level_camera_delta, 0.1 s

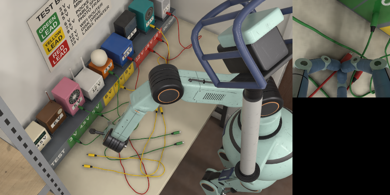R -254 1532 788, -17 82 55, 71 -28 65, 3, tips 0 -10 133, 7 4 130, -8 6 133. Base. Camera 1541, -6 84 53, 100 7 0

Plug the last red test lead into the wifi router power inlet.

R501492498500500500497t500504497i499499500m505496496 B500500500
